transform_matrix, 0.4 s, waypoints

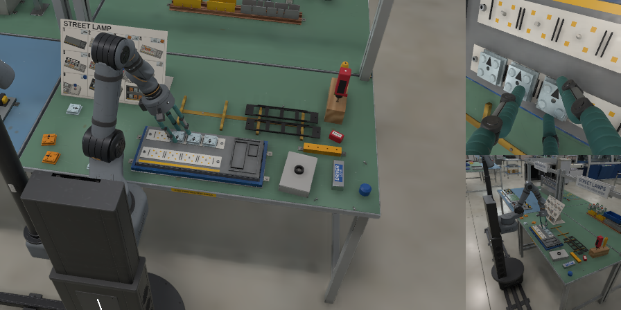R 470 -126 71, 0 -41 -91, -87 46 -21, 51. Base. Camera -782 -449 1453, 65 6 -76, 14 -99 3
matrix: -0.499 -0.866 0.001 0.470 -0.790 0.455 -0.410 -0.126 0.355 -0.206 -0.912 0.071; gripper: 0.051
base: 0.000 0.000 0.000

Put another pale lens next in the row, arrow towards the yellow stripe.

matrix: -0.500 -0.866 0.002 0.470 -0.791 0.455 -0.409 -0.126 0.354 -0.206 -0.912 0.070; gripper: 0.064
